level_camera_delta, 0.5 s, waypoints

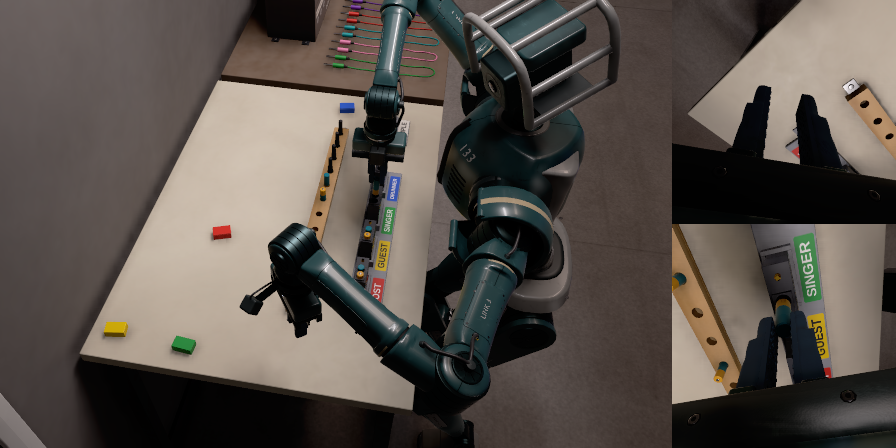R 102 984 1014, 1 100 1, 99 -1 -17, 13. L -59 939 599, -1 100 0, -42 -1 91, 23. Base. Camera 1995, 1 75 66, 100 -1 0

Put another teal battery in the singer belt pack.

R501532500500500500488 L500500500
